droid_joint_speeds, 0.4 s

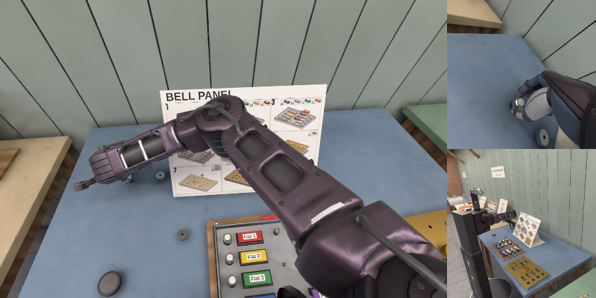R joints 83 -1 -112 76 48 -65 95, 550 111 31, 0 0 -100, 100 0 0, 15, tips 13 26 104, 20 52 105, 6 54 105, -9 34 51, -18 33 46. Torso joints 695. Base. Camera 124 -29 563, 61 -24 -76, -36 -93 0

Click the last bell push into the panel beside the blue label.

[0.16, 0.03, 0.04, 0.11, 0.14, -0.07, -0.03, 1.00, 0.000, 0.000, 0.000, 0.000, 0.000, 0.000, 0.000, 0.000, 0.000, 0.000, 0.002, -0.004, -0.001, 0.002, -0.004, 0.001, 0.000, 0.000, 0.000]
